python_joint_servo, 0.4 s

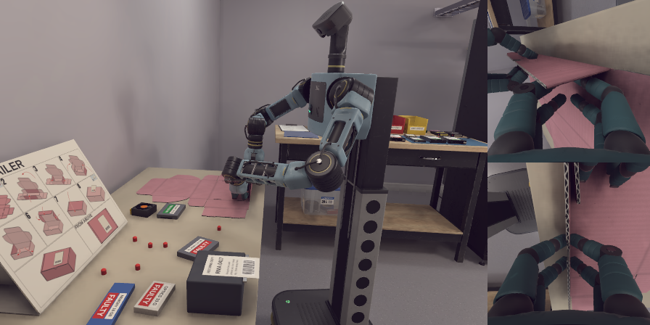R joints 53 31 -81 117 55 -95 92, 343 -54 50, 3 -1 -100, 99 -16 4, 0, tips 18 -6 130, 19 7 130, -19 7 130, -19 -6 130. L joints 27 37 -50 93 95 -67 -77, 393 37 30, -20 -76 -62, 15 60 -79, 4, tips 19 11 131, 19 -9 130, -19 -11 131, -19 10 131. Torso joints 771. Base. Camera 497 1247 464, -9 -96 -25, -100 8 3
right.servo_j([0.920, 0.538, -1.412, 2.050, 0.956, -1.651, 1.602])
right.gripper.move(0.000)
right.move_thumb(0.018, -0.006, 0.130)
right.move_index(0.019, 0.007, 0.130)
right.move_middle(-0.019, 0.007, 0.130)
right.move_ring(-0.019, -0.006, 0.130)
left.servo_j([0.474, 0.645, -0.876, 1.621, 1.650, -1.167, -1.351])
left.gripper.move(0.004)
left.move_thumb(0.019, 0.011, 0.131)
left.move_index(0.019, -0.009, 0.130)
left.move_middle(-0.019, -0.011, 0.131)
left.move_ring(-0.019, 0.010, 0.131)
torso.move(0.771)
base.move(0.000, 0.000, 0.000)

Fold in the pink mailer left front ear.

right.servo_j([0.915, 0.534, -1.418, 2.035, 0.947, -1.641, 1.597])
right.move_thumb(0.018, 0.015, 0.118)
right.move_index(0.019, -0.025, 0.109)
right.move_middle(-0.019, -0.023, 0.109)
right.move_ring(-0.019, 0.026, 0.108)
left.servo_j([0.480, 0.731, -0.803, 1.581, 1.749, -1.255, -1.447])
left.gripper.move(0.010)
left.move_index(0.019, -0.015, 0.132)
